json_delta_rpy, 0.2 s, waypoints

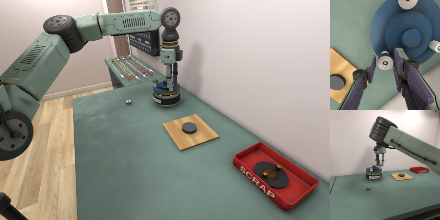R 795 -6 126, 0 0 -100, 90 43 0, 30. Base. Camera 319 -465 403, 58 61 -54, 71 -70 -4

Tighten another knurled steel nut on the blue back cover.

{"arm": {"rotation": {"roll": 0.0, "pitch": 0.0, "yaw": 0.1}}}
